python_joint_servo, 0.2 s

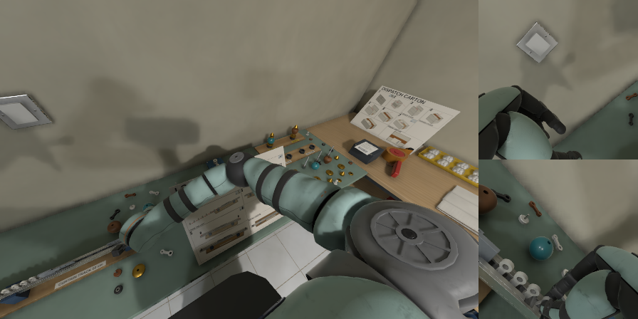R joints 76 11 -91 85 61 -99 137, 457 74 72, 7 -3 -100, 99 -7 7, 0, tips 14 32 104, 14 43 105, 5 38 53. L joints 83 90 -48 125 115 -104 96, 433 280 426, 0 0 -100, -99 -12 0, 14, tips 13 -21 104, 13 -58 105, 6 -37 62. Torso joints 294. Base. Head -30 41. Camera 105 -40 646, 60 -38 -70, -50 -87 4
right.servo_j([1.330, 0.193, -1.587, 1.492, 1.063, -1.732, 2.387])
right.gripper.move(0.000)
right.move_thumb(0.014, 0.032, 0.104)
right.move_index(0.014, 0.043, 0.105)
right.move_middle(0.005, 0.038, 0.053)
left.servo_j([1.452, 1.579, -0.840, 2.182, 2.016, -1.823, 1.680])
left.gripper.move(0.014)
left.move_thumb(0.013, -0.021, 0.104)
left.move_index(0.013, -0.058, 0.105)
left.move_middle(0.006, -0.037, 0.062)
torso.move(0.294)
base.move(0.000, 0.000, 0.000)
head.move(-0.521, 0.712)

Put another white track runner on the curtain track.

right.servo_j([1.331, 0.186, -1.585, 1.484, 1.064, -1.733, 2.386])
right.move_thumb(0.015, 0.040, 0.102)
right.move_index(0.016, 0.036, 0.103)
right.move_middle(0.005, 0.038, 0.052)
left.servo_j([1.453, 1.578, -0.841, 2.182, 2.016, -1.824, 1.681])
left.move_index(0.013, -0.057, 0.105)
head.move(-0.519, 0.712)
